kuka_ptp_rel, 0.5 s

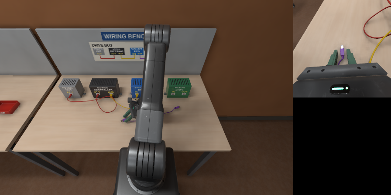R joints 6 65 114 -114 -46 1, 402 137 25, -21 69 -70, 96 29 0, 28. Torso joints 537. Base. Head 0 48. Camera -89 0 777, 67 0 -74, 0 -100 0

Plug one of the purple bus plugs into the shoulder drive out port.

PTP_REL {A1 -0.68, A2 0.32, A3 0.15, A4 1.36, A5 0.76, A6 -0.94}
GRIP(0.5)
